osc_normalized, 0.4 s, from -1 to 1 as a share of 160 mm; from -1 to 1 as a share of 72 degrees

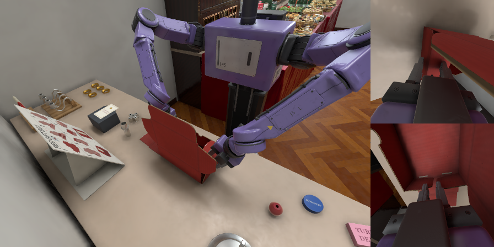R 488 -115 857, -10 -1 -99, 99 -3 -10, 21. L 498 125 862, -2 -50 -87, -2 -87 50, 43. Base. Camera 835 312 1393, -55 -51 -67, -62 78 -9

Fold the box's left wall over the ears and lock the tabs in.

[-0.003, 0.000, -0.003, 0.001, 0.002, 0.000, 0.49, 0.005, -0.040, -0.042, 0.075, -0.042, 0.001, 0.08, 0.000, 0.000, 0.000]
